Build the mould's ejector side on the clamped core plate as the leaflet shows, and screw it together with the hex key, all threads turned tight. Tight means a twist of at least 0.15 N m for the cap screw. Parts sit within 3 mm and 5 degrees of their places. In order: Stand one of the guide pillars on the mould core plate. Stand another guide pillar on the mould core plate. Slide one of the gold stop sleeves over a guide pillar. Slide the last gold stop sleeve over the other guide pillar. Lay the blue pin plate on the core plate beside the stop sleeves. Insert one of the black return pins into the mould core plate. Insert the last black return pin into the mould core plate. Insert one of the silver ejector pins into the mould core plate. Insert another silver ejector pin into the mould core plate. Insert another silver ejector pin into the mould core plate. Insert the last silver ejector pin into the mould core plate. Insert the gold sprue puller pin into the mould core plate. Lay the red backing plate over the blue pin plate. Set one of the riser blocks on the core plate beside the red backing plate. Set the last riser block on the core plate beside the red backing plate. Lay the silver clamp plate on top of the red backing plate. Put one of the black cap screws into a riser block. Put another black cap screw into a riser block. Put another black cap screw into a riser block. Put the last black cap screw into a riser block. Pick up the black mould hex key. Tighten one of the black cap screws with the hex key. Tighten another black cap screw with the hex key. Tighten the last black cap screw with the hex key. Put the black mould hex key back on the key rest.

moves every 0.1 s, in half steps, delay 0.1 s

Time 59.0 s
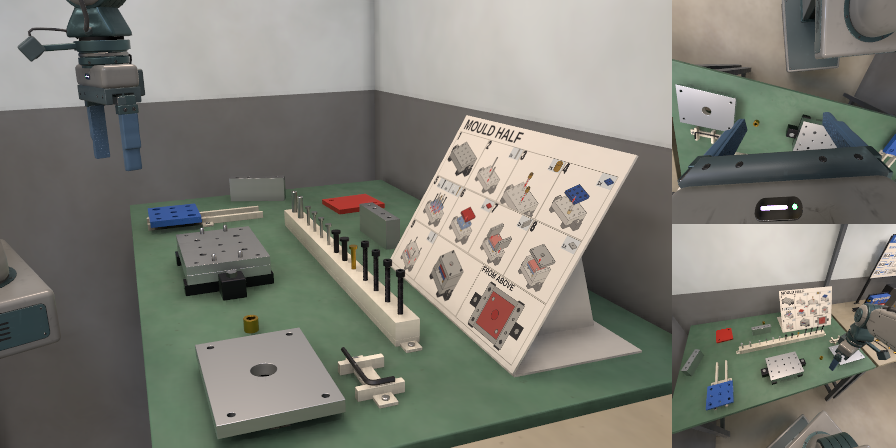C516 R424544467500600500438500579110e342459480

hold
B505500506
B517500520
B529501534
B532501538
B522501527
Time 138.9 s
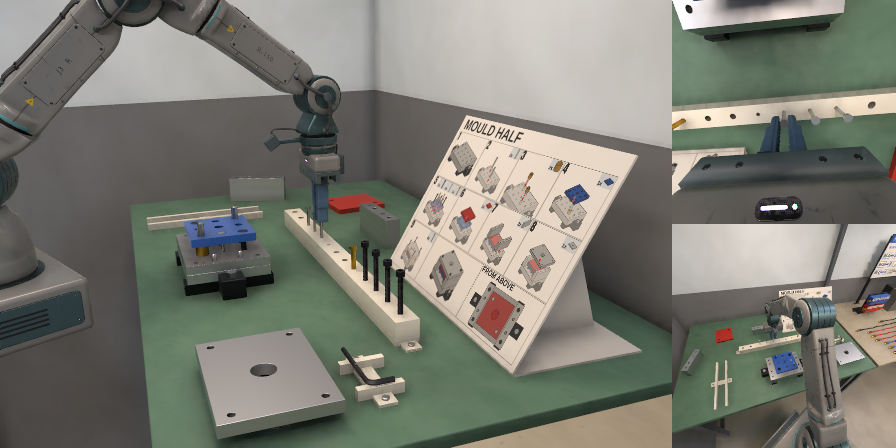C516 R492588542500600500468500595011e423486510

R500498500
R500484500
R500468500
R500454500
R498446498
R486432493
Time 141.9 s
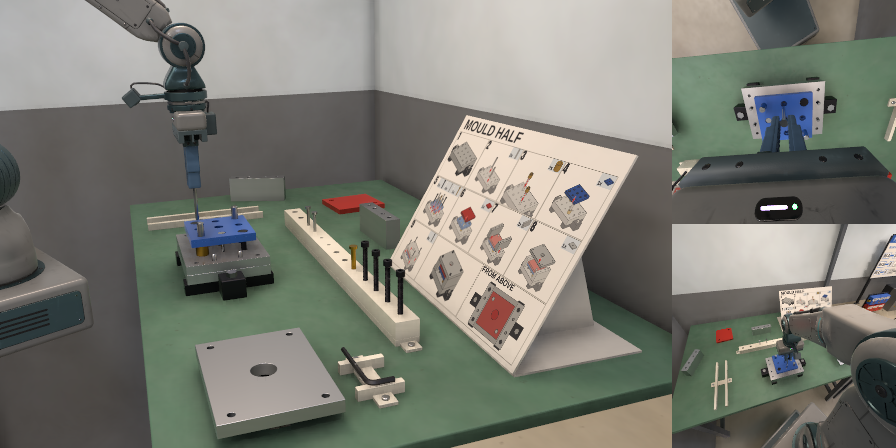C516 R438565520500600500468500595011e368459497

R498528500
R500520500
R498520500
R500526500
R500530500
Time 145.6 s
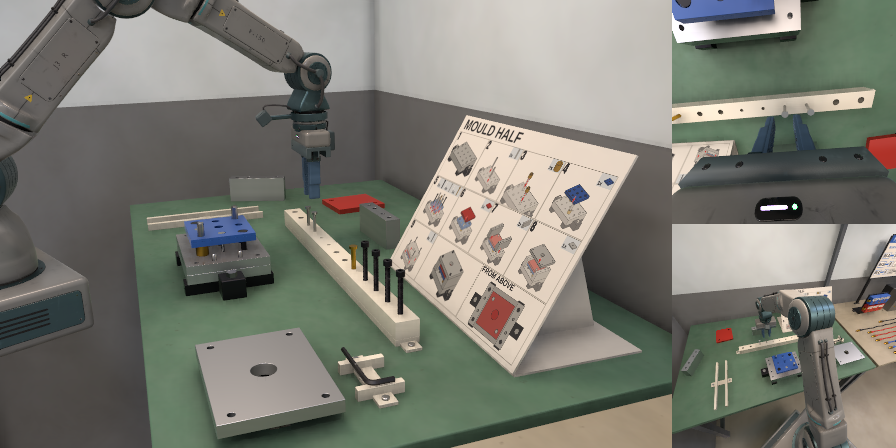C516 R488580552500600500468500595026e418483513

R500510500
hold
hold
hold
hold
R502512500
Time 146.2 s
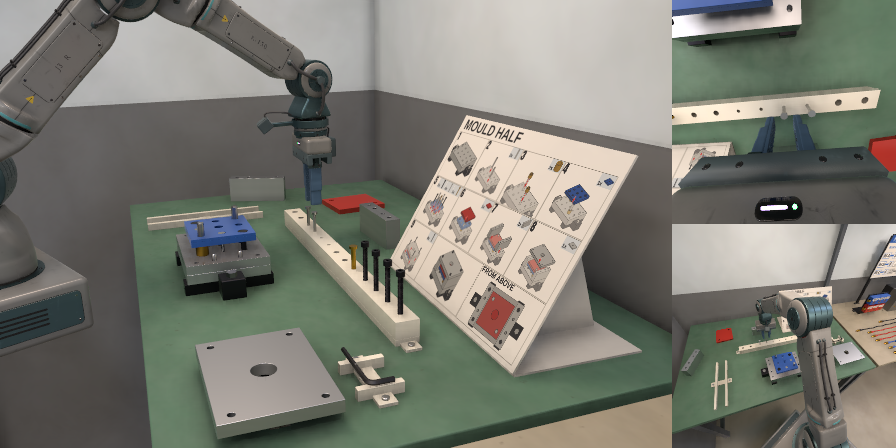C516 R488582553500600500468500595026e420484513

R502524500
R500532500498500500500
R500526500
R500516500
hold
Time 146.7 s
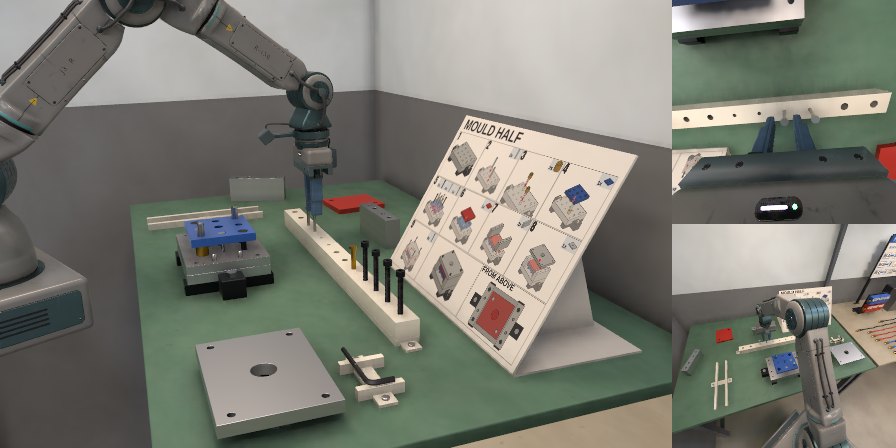C516 R488587553500600500468500595026e422486514

hold
R498498500500500500474
hold
R500500500
hold
R500498500
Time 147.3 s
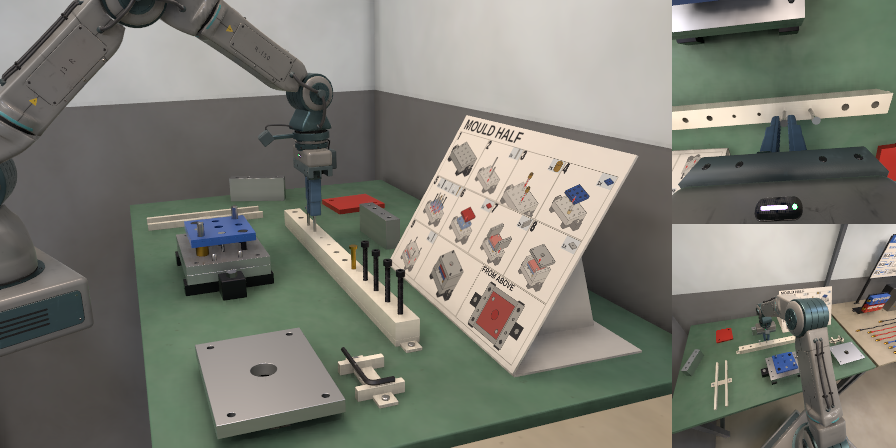C516 R488588553500600500468500595011e422487515

R500482500
R500464500
R500448498
R495442495
R475430481
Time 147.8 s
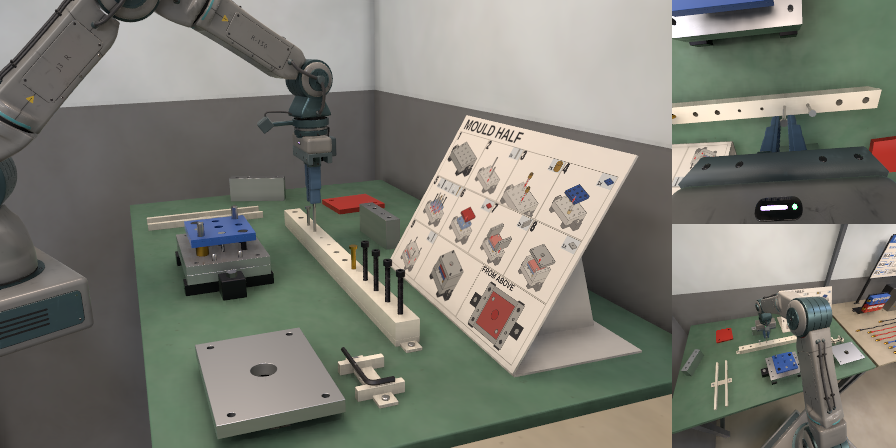C516 R488580552500600500468500595011e420484514

R455426465
R433436445
R420456436
R413470429
R411476429
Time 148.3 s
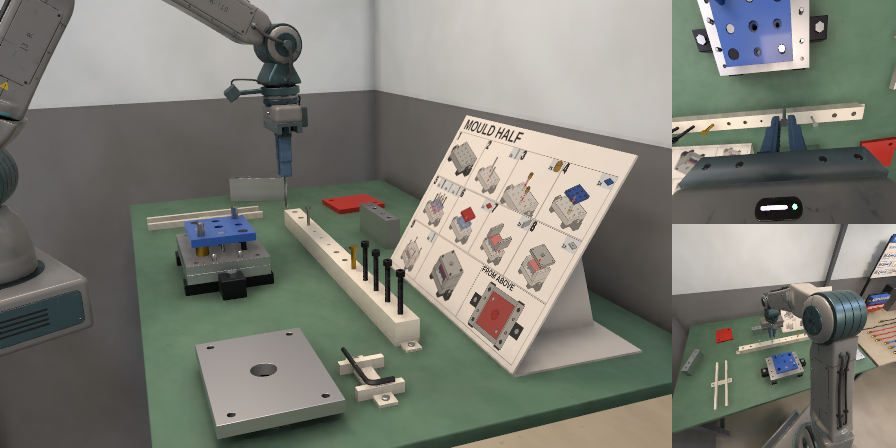C516 R473565541501600500468500595011e404472506

R418482432
R428492440
R450508460
R473522479
R492518493
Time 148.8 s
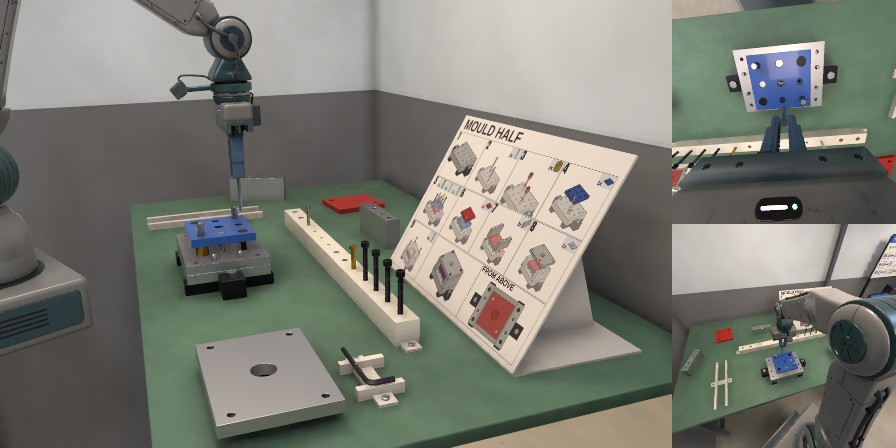C516 R455564527500600500468500595011e384463500

R498508498
hold
R500500500
hold
hold
hold
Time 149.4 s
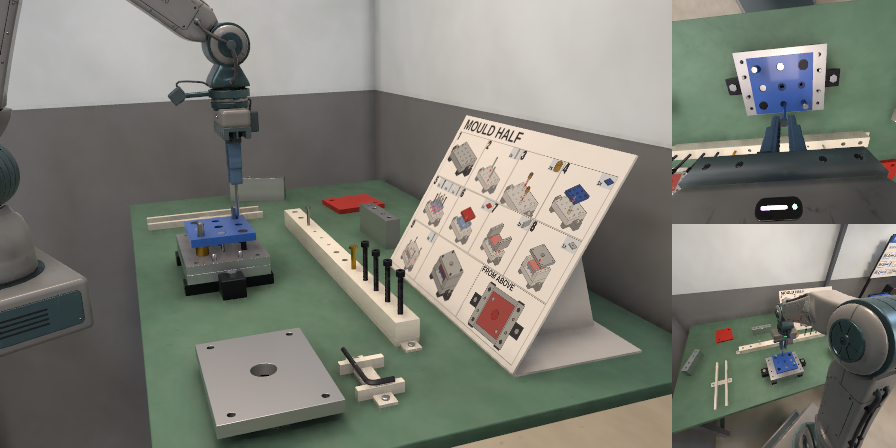C516 R455565526500600500468500595011e384463500

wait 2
R498512498500500498500
R497522497499500496500
R498524498499500496500
R498520500
R500522500
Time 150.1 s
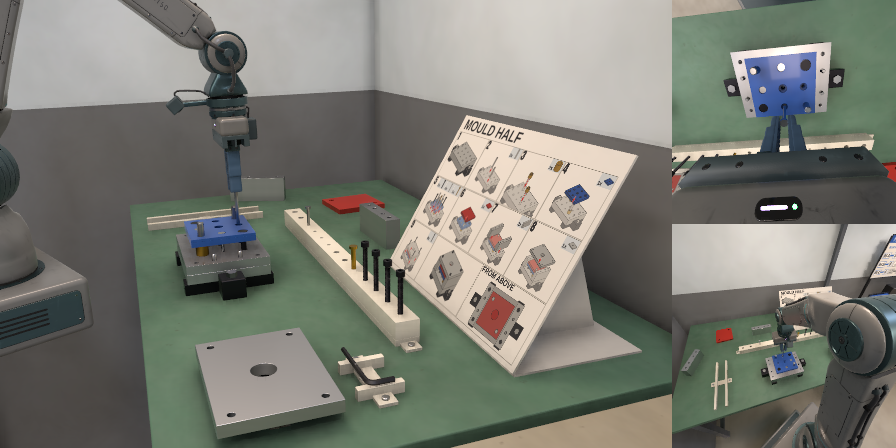C516 R454569526502600499468502595011e385463500

R500526498
R500530498
R500530500e520508496
R500526500
R500520500
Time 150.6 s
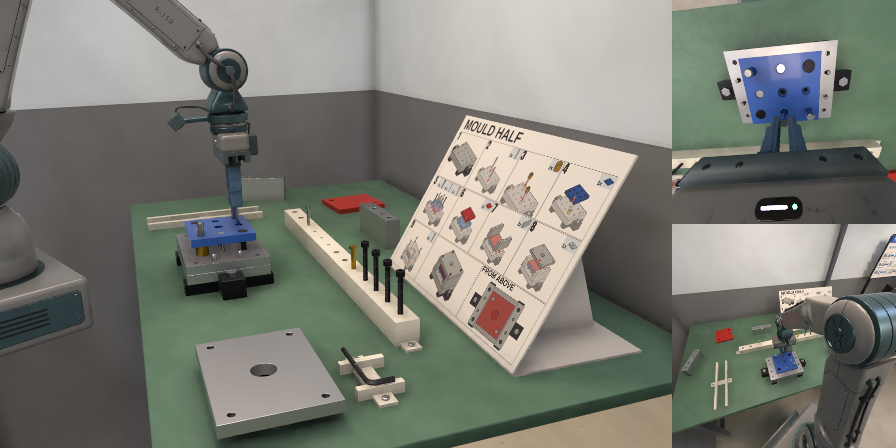C516 R454576526502600499468502595011e389464500

R500510500
R500504500
hold
hold
R500508502498500500500
R500518502
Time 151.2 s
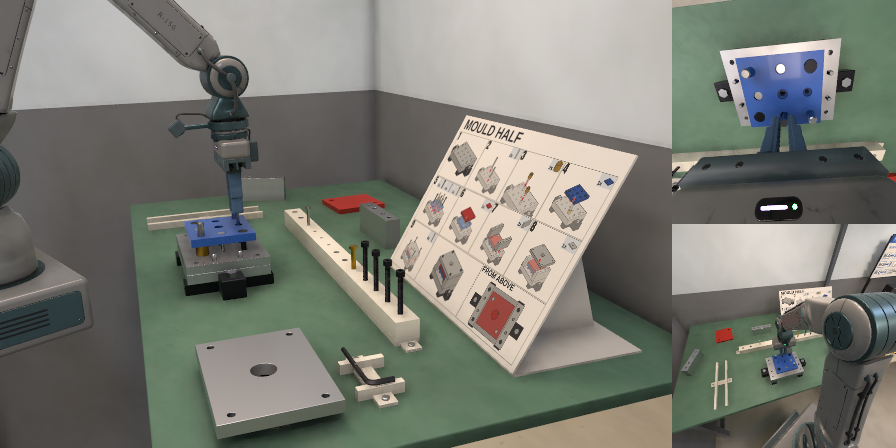C516 R454578526502600499468502595011e390465500

R500526500
R500526498
R500516500
R500506500500500502515
hold
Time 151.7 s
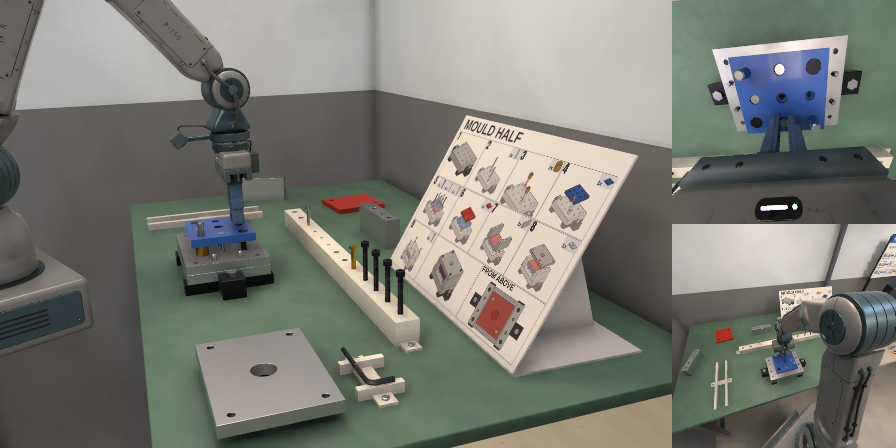C516 R455584526502600498468502595011e394466501

R500500500500500500500
hold
R500498500
R502482500
R505462505
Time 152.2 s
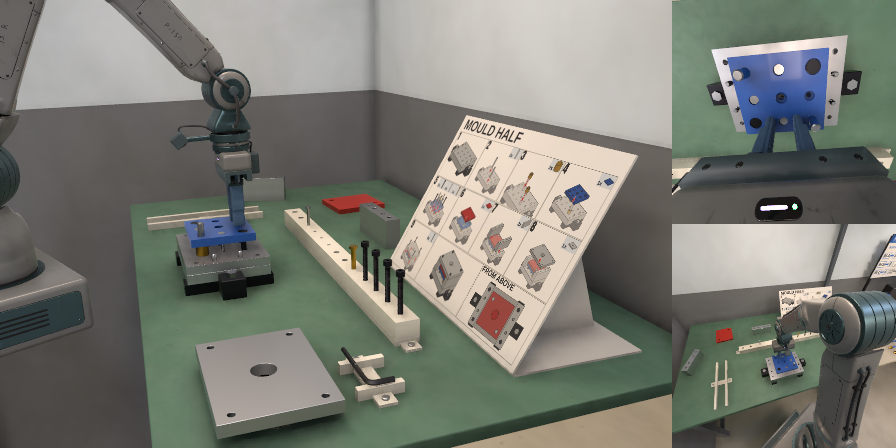C516 R455584526502600498468502595026e394466501

R517444523
R532438542
R549452563500500502500
R560472577
R568490585
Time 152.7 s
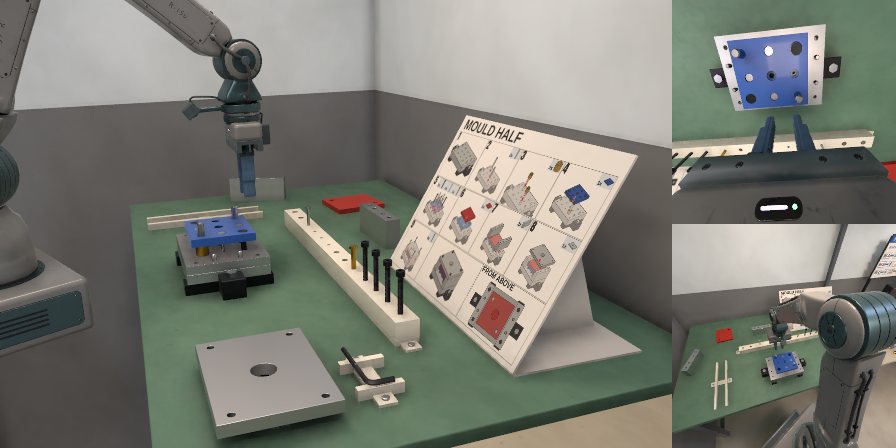C516 R461571534501600498468502595026e393466502

R568498587502500502500
R568506585
R567514582
R557532572
R543548558502500500500
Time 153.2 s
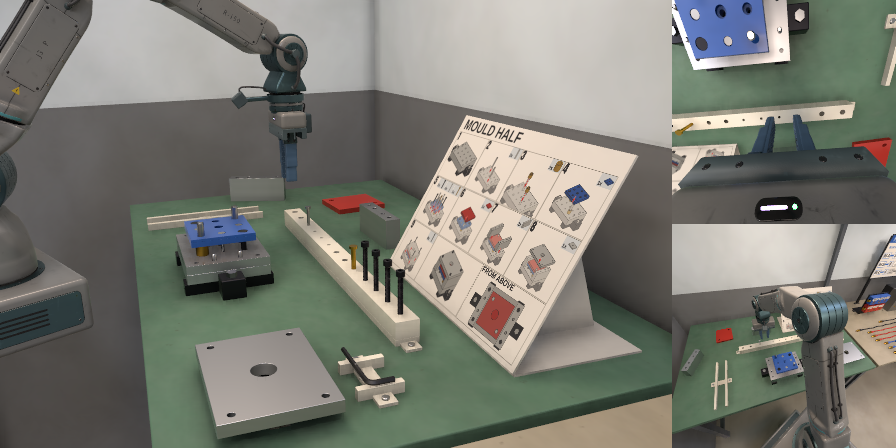C516 R478571555500600499468501595026e411477513

R526552533
R511544512e524522505
R500524502
R500508498
hold
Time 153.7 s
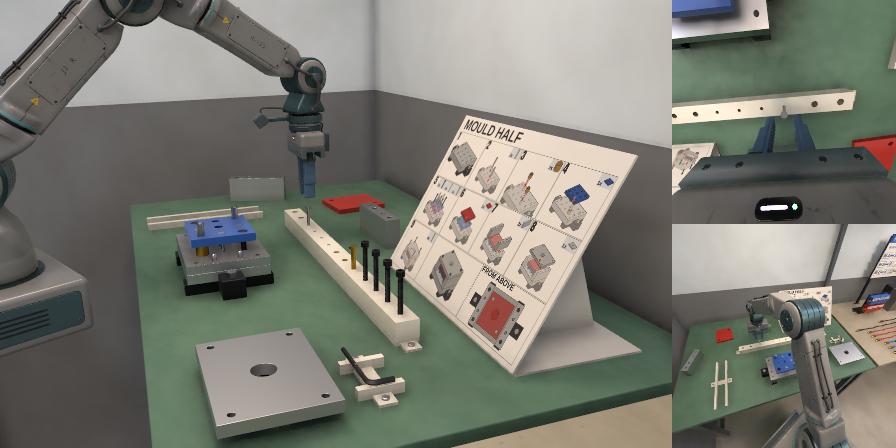C516 R484581563500600500468500595026e420486518

hold
hold
hold
R500514500
R500526500
R500534500
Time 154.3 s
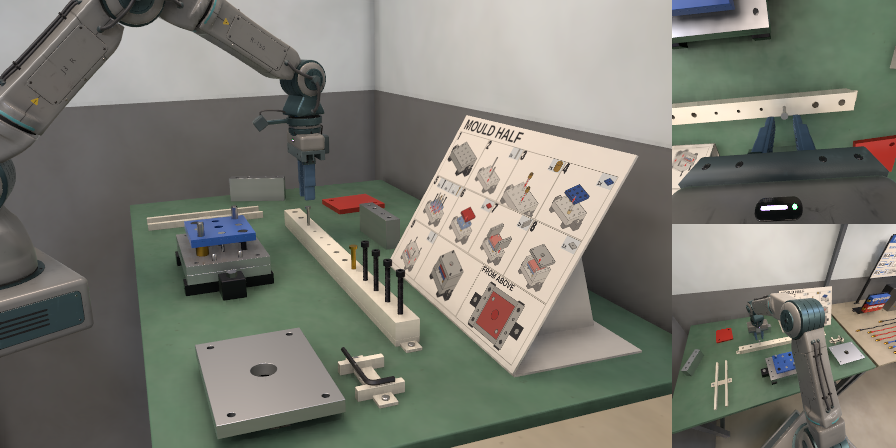C516 R484583563500600500468500595026e420486518

R500528500
R500516500
hold
hold
R500500500500500500474
hold
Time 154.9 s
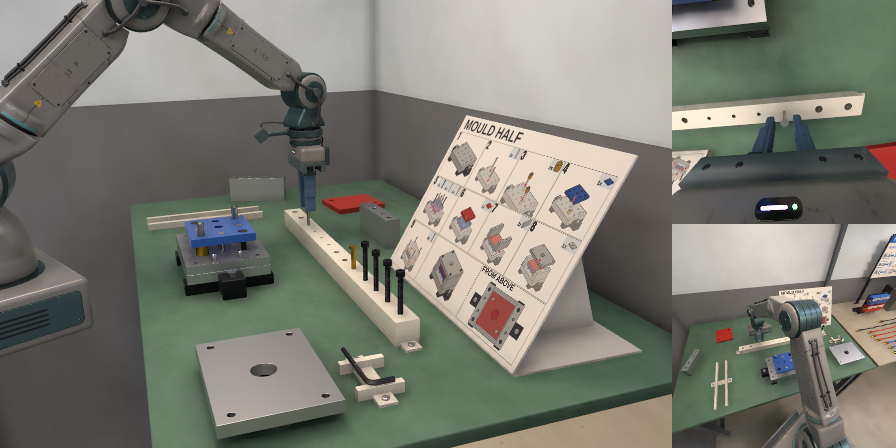C516 R485588563500600500468500595026e422488519

hold
hold
R500498500
R500484500
R500468500
R500454500
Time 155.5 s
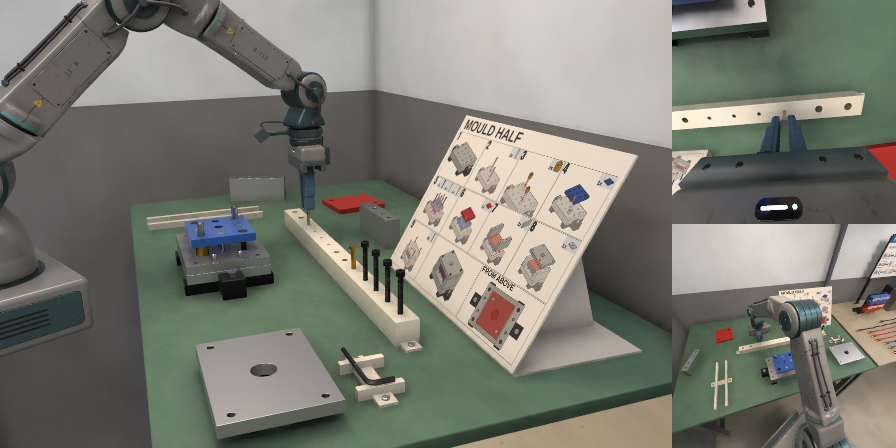C516 R485587563500600500468500595011e421488519

R498446500
R493432495
R485418489
R470416474
R451426462
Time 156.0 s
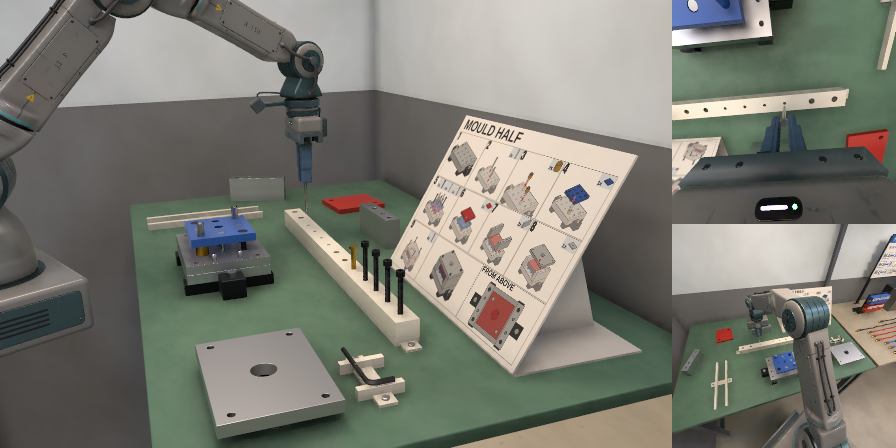C516 R483571562500600500468500595011e415482516

R433450447
R421472439
R416490436
R416496434
R416498434
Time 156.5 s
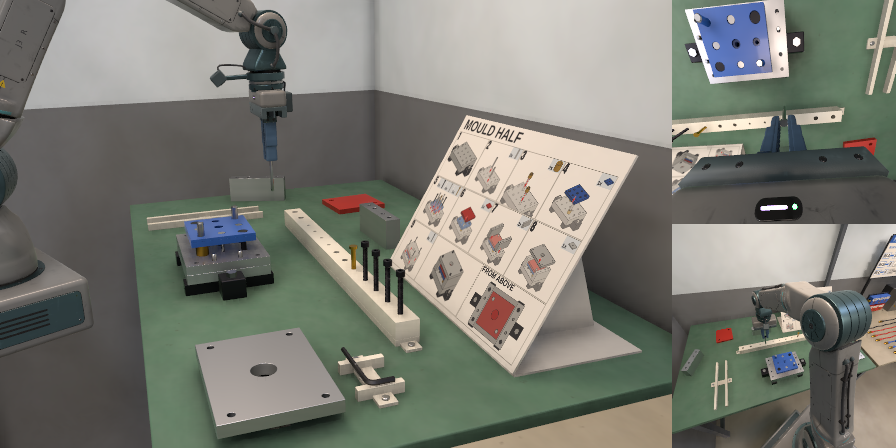C516 R466560549500600500468500595011e397468507

R416500436
R424508441
R436516449
R460524468
R481526486
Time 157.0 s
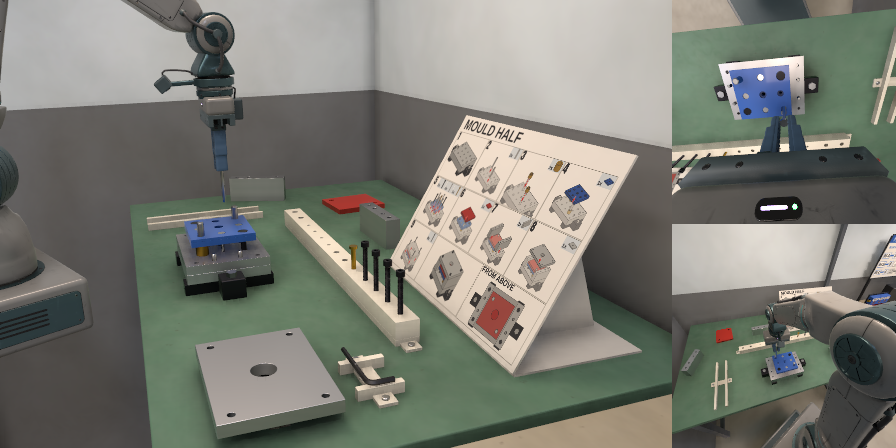C516 R446562534500600500468500595011e377461500

R495520497
hold
hold
hold
hold
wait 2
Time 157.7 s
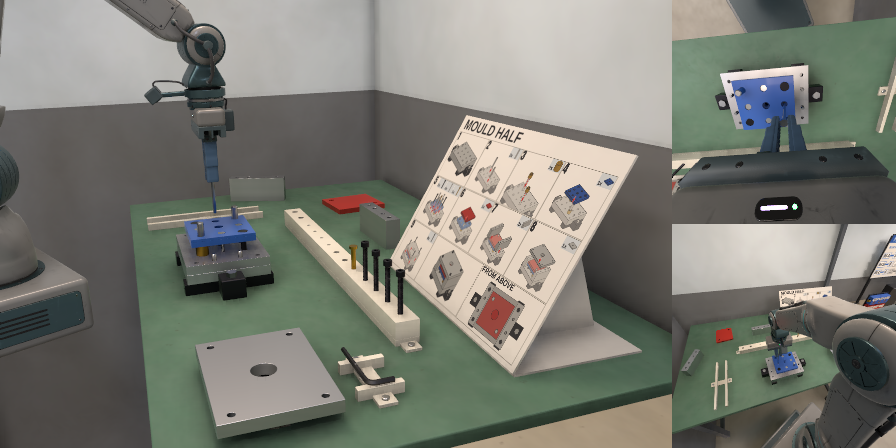C516 R443565532500600500468500595011e376461500

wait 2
R498512500500500498500
R498524500498500498500
R498528500
R500522500
R500520500
R500524500
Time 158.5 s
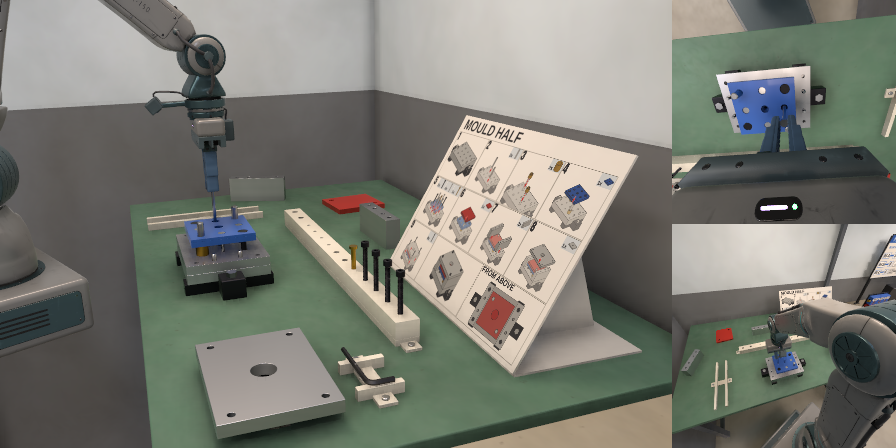C516 R443570532500600499468501595011e379462501

R500530500
R500532500
R500528500
R500520500
R500510500
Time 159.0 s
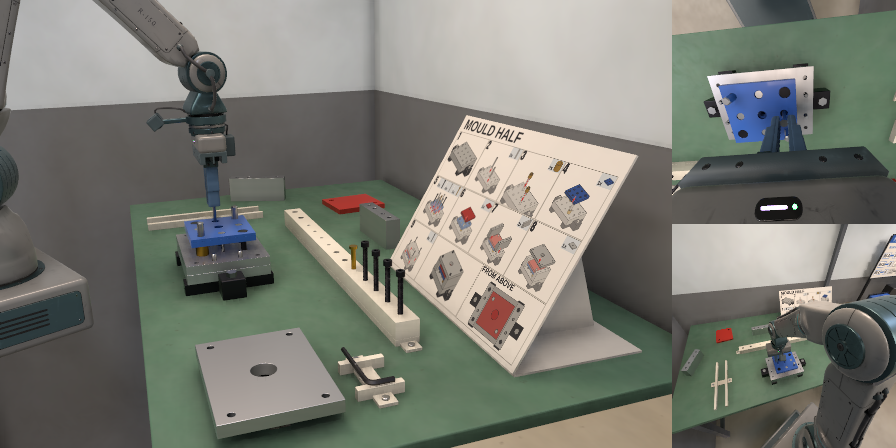C516 R443577532500600499468501595011e383463502

hold
R500500498
hold
hold
R500500500
R500502500
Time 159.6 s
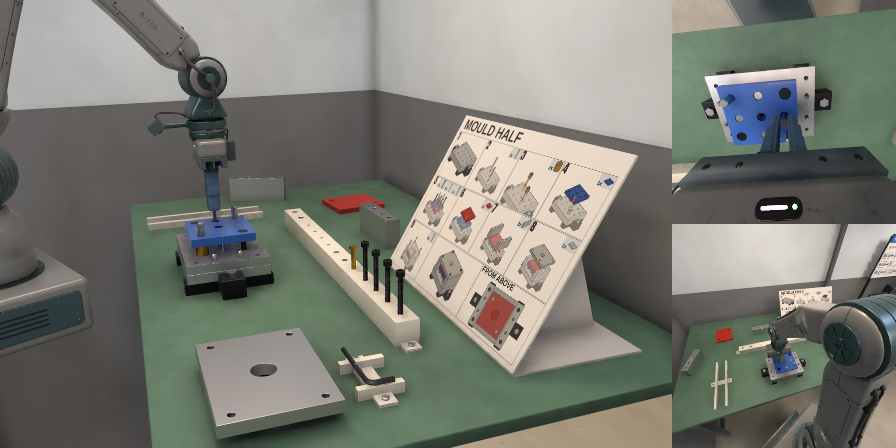C516 R443579532500600499468501595011e384463502

R500510500
R500518500
R500524500
R500526500
R500516500
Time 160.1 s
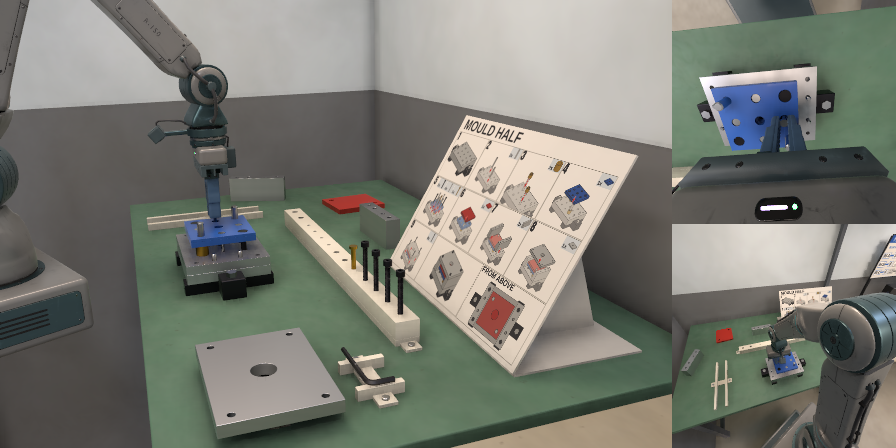C516 R443583532500600499468501595011e386464503

R500506500500500500514
hold
hold
hold
R500496500
R502482500
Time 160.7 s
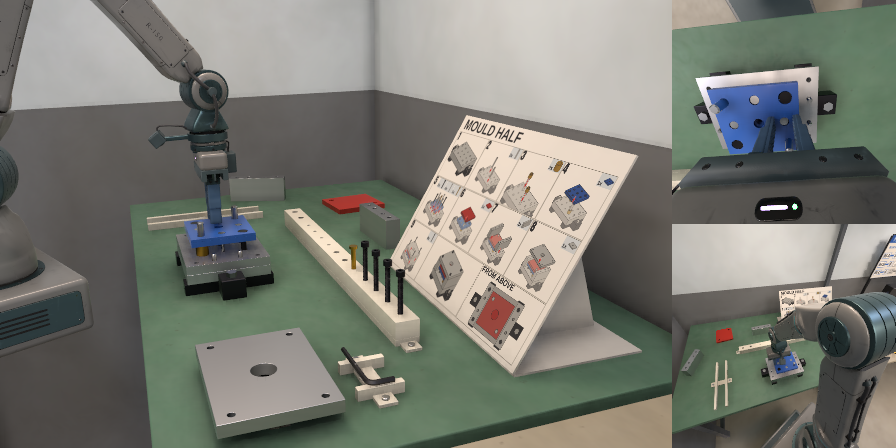C516 R443584532500600499468501595025e388464503

R509464496
R528448488
R550444475500500500504
R573460461e525506482
R588478454
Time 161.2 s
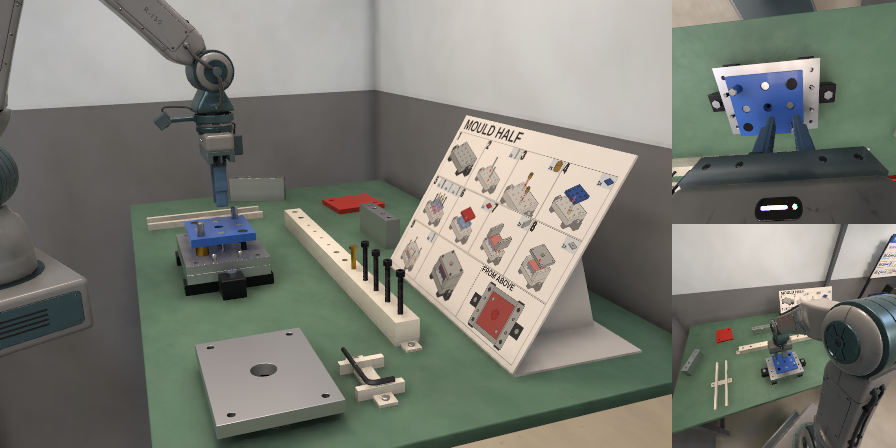C516 R448575529501600499468501595028e385463501

R596492450
R596498452
R596502450
R596502450502500500500
R598500450
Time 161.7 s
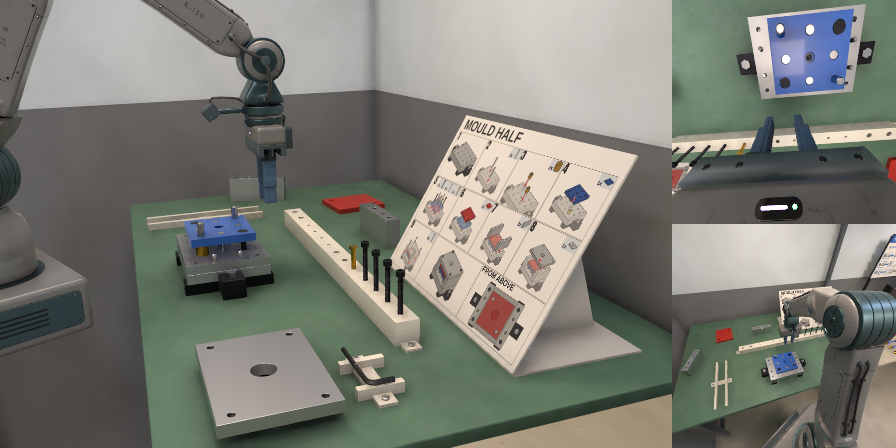C516 R470572518500600499468501595029e400469498

R596500450
R596504450
R594510451
R583524457
R566538467
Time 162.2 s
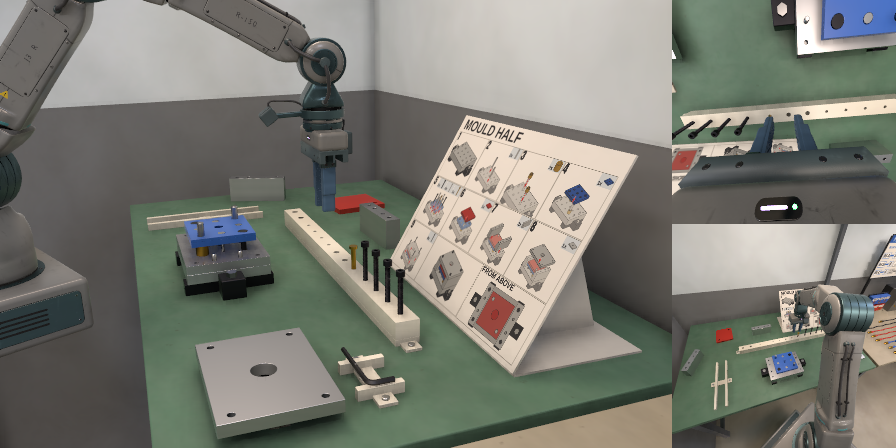C516 R497572504500600500468500595029e417480493

R541544481
R517540492
R502524498
hold
R500500500
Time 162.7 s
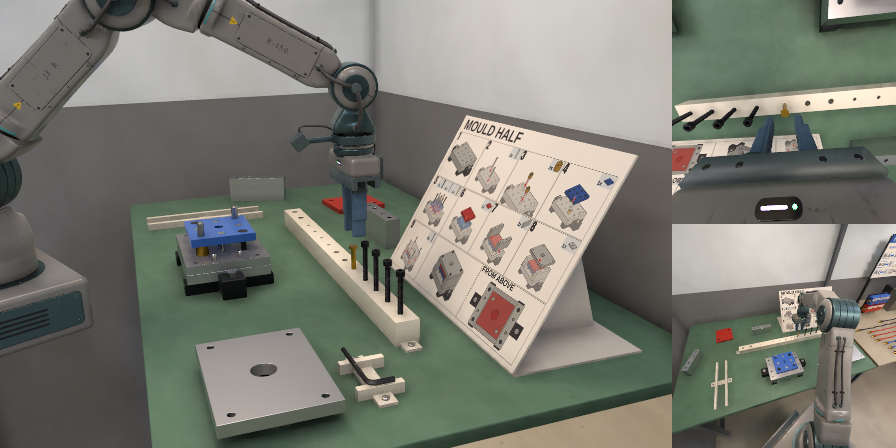C516 R506581499500600500468500595029e426488492

hold
hold
R498514500
R496528501
R496534501
R498528500
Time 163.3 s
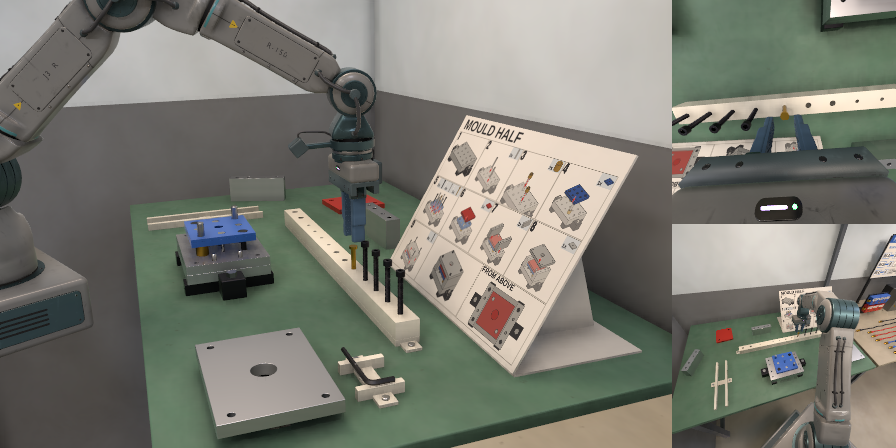C516 R506584499500600500468500595029e427489492

R498516500
hold
R500500500
R500500500500500500471
hold
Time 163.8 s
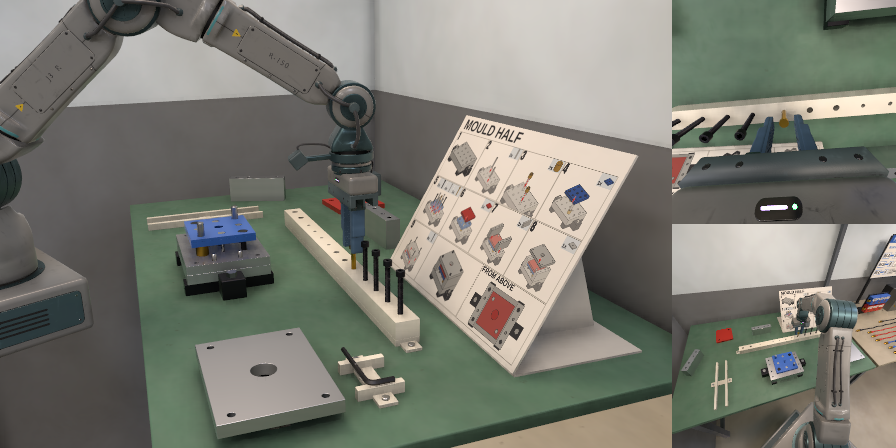C516 R506588499500600500468500595029e428490492

hold
hold
R500496500
R500482500
R500464500
R498448500
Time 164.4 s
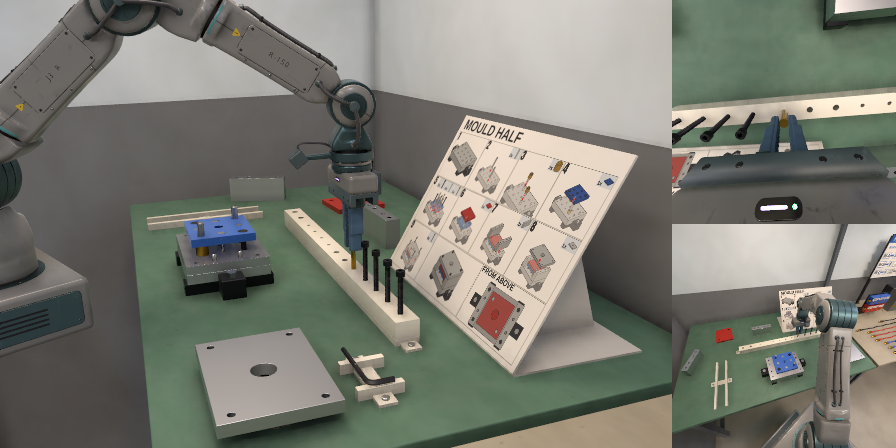C516 R506588499500600500468500595013e428489492

R496440501e480480492
R481426506
R462416514
R432428527
R410450536
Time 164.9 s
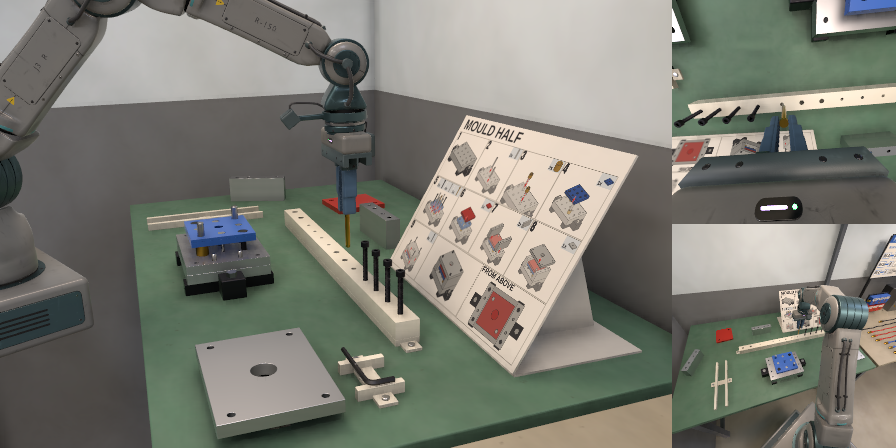C516 R502570501500600500468500595013e420482491

R398472541
R393484544
R393492544
R392492542
R392492542
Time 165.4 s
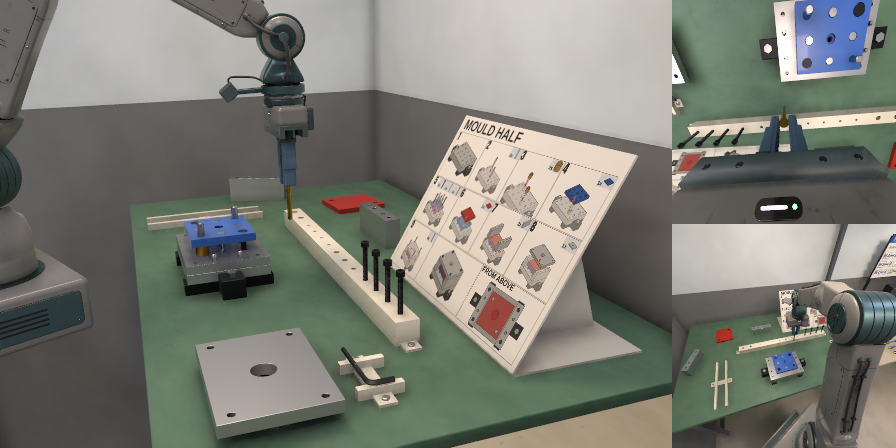C516 R477563511501600500468500595013e398468495

R394492542
R400496540
R411504534
R440516523
R470524513
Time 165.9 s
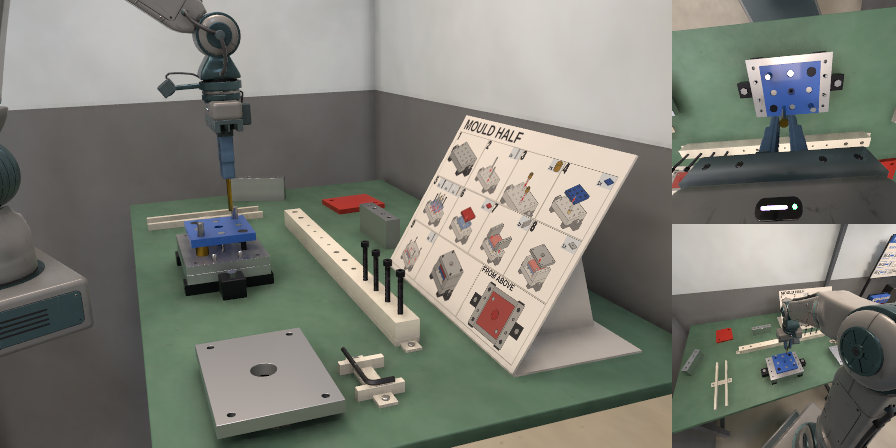C516 R450562521501600500468501595013e377461498

R491520504
R498508500
hold
hold
hold
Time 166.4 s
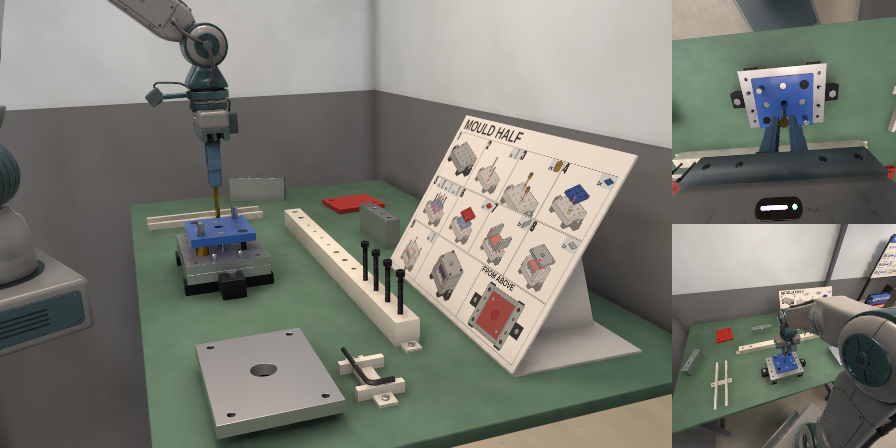C516 R446565523500600500468500595013e376461498

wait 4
R498512500
R496524501502500498500
R496528501
R498522500
R500522500
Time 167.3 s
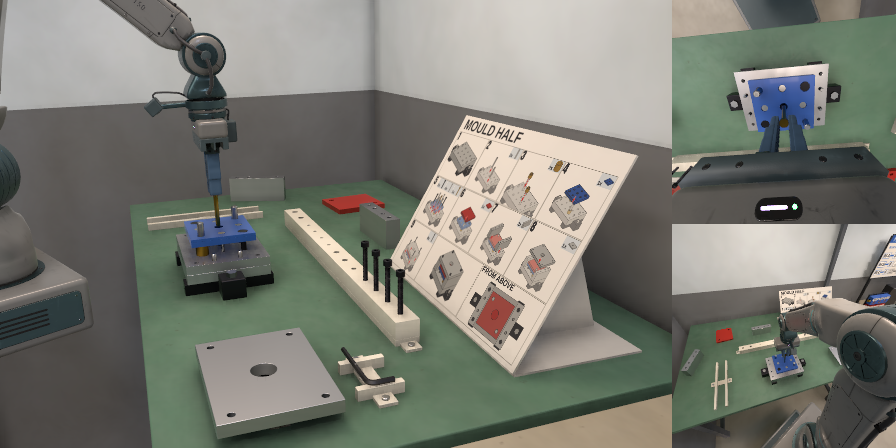C516 R446570523501600500468500595013e377461498

R500526500
R500528500
R500530500
R500526500
R500520500
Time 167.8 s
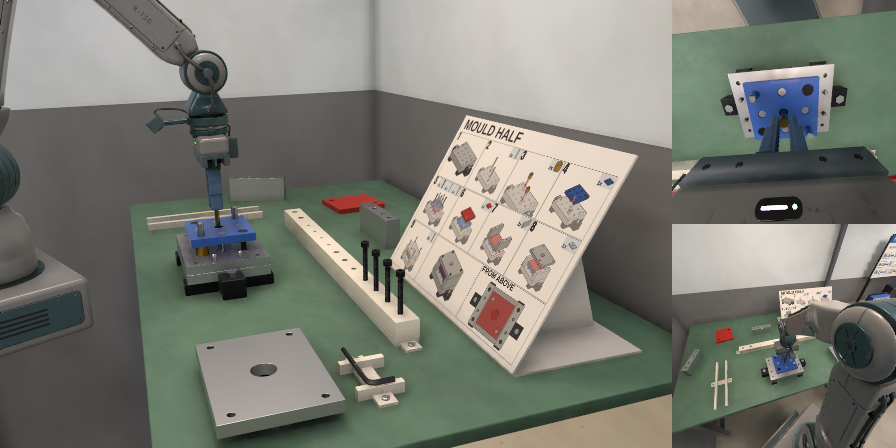C516 R446577523501600500468500595013e382462499

R500512500
R500504500
hold
hold
hold
R500508500
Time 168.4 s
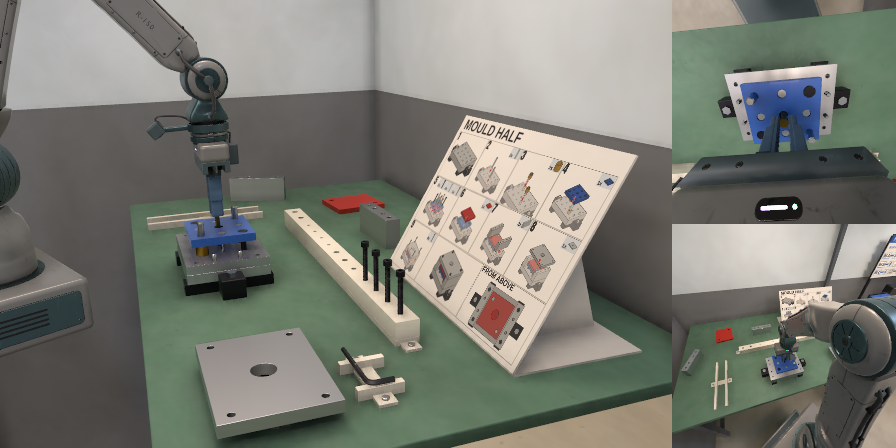C516 R446579523501600500468500595013e384463499

R500518500
R500526500
R500526500
R498518500
R500506500498500500513
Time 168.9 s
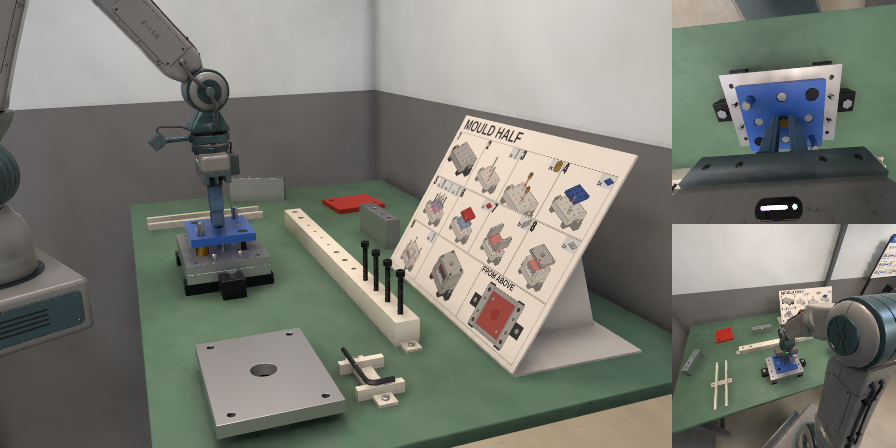C516 R446584523501600500468500595013e387464500

hold
R500500500
hold
R500496498
R500478500
R500460500
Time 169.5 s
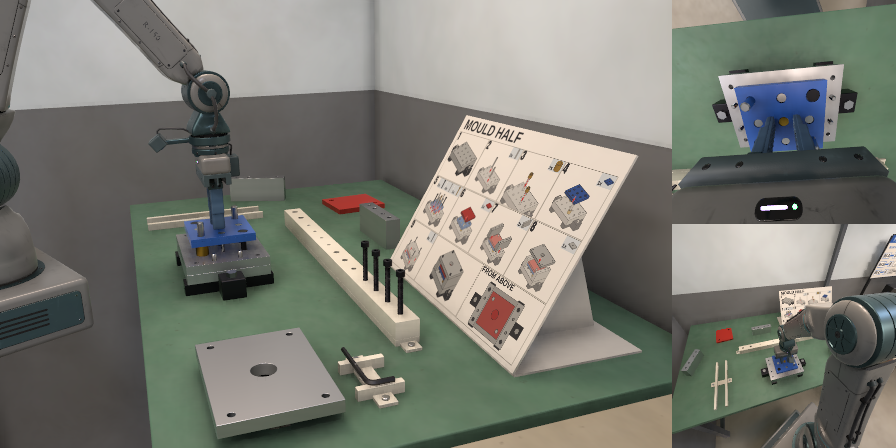C516 R446584523501600500468501595026e388464500

R500450500
R500454500
R500470500
hold
hold
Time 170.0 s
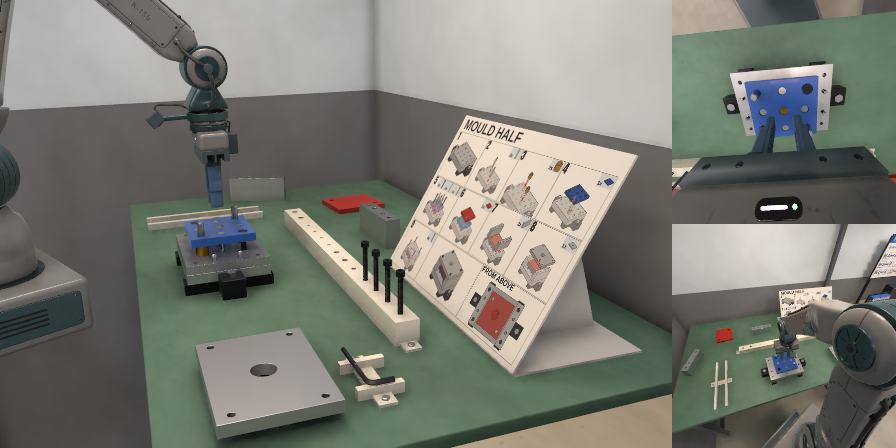C516 R446574523501600500468501595026e380462499

hold
hold
hold
B501500508
B504500522
R500500502 B507500539
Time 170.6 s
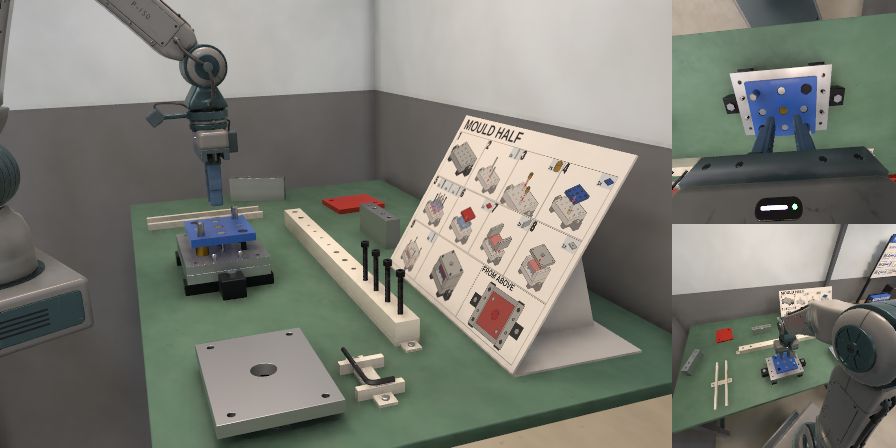C516 R446574524501600500467501594026e380462499

R501500504500498500500 B510500552
B512501562
R498500500 B513501569
B513501572
B513501570
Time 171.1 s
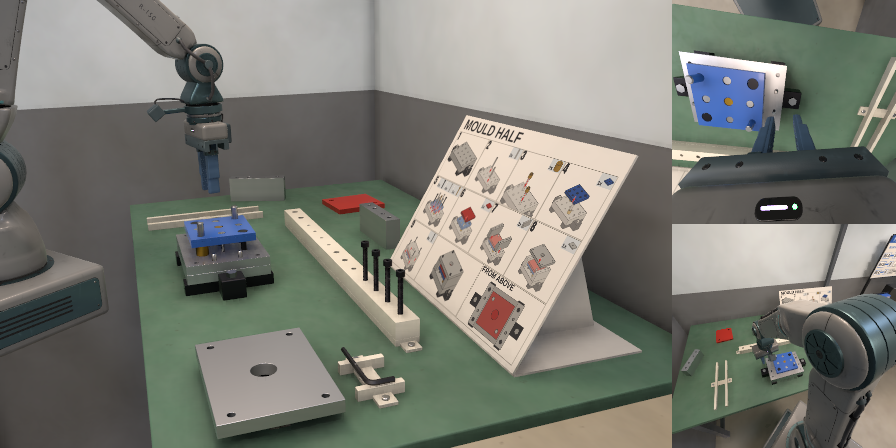C516 R438574550501600500446500584026e380462509

B512501567
B510501560
B508501550
B506500537
R502500500 B503500521
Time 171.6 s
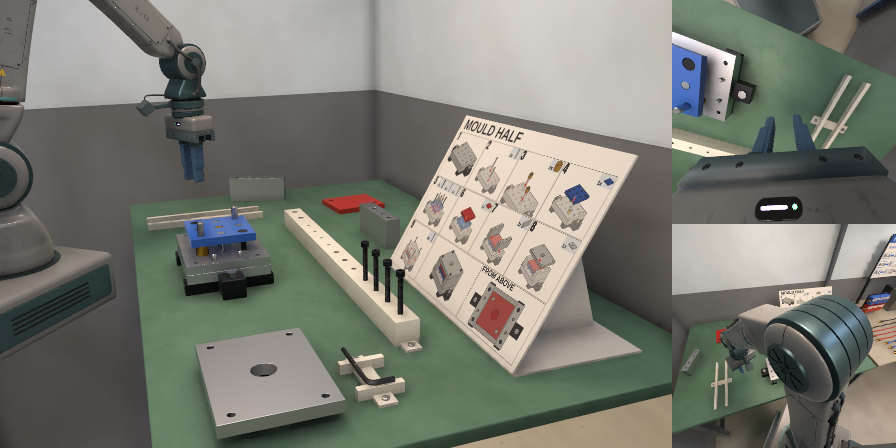C516 R426574572501600500430501571026e378462521

B500500502
R502498498 B499500483
B499500463
R502500500 B500500448
R503500497500502500500 B500500444
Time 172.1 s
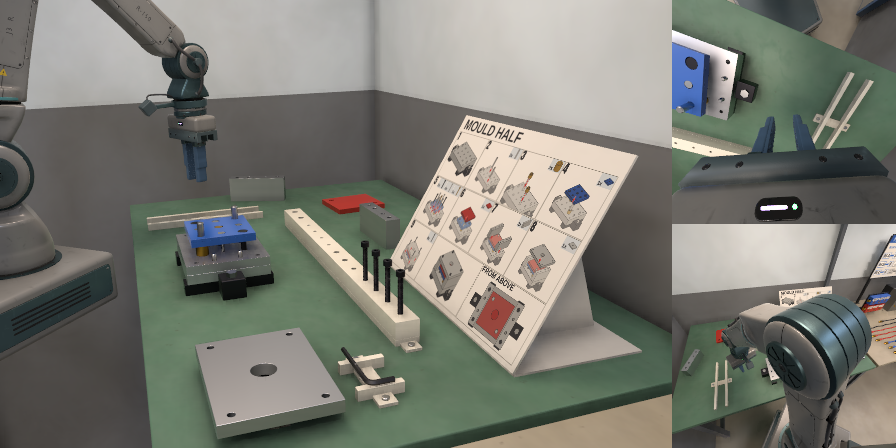C516 R430574569501600500433501574026e378462521

R502500498 B500500451
B500500467
hold
R498500502
R498500502
